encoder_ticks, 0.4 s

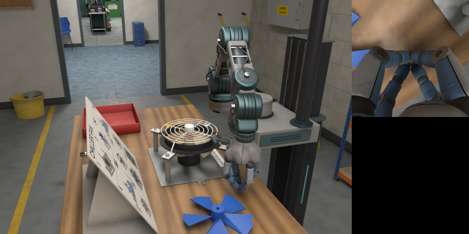R joints 2 -79 38 89 0 54 -103, 326 417 31, 0 -2 -100, -100 1 0, 10, tips 0 -14 158, 14 0 157, 0 15 157, -14 0 157. Torso joints 588. Base. Camera 723 1159 597, -23 -90 -38, -97 25 -1
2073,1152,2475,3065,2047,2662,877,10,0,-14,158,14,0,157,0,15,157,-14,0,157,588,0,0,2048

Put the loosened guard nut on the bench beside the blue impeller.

2090,1134,2497,3059,2047,2641,878,0,0,-9,155,6,0,153,0,6,153,-7,0,154,587,0,0,2048
